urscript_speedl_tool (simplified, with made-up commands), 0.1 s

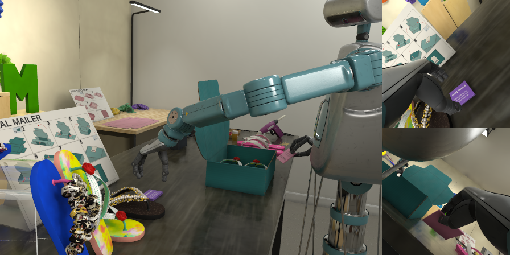R 459 362 1416, -85 53 4, -53 -85 3, 0, tips 15 38 124, 21 52 125, 4 54 124. L -112 366 1054, 1 100 0, 93 0 -36, 70, tips 15 -4 124, 21 -90 126, 4 -89 125. Base. Camera 1337, 1 19 98, 100 -4 0

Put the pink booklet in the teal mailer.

right: speedl(in_tool([-0.034, 0.111, -0.009, 0.22, 0.29, -0.21]), a=5)
right: rq_move(255)
right: set_thumb([0.000, 0.000, 0.000])
right: set_index([0.000, 0.000, 0.000])
right: set_middle([0.000, 0.000, 0.000])
left: speedl(in_tool([0.000, 0.000, 0.000, 0.00, 0.00, 0.00]), a=5)
left: rq_move(69)
left: set_thumb([0.000, 0.000, 0.000])
left: set_index([0.000, 0.000, 0.000])
left: set_middle([0.000, 0.000, 0.000])
set_base([0.000, 0.000, 0.00])
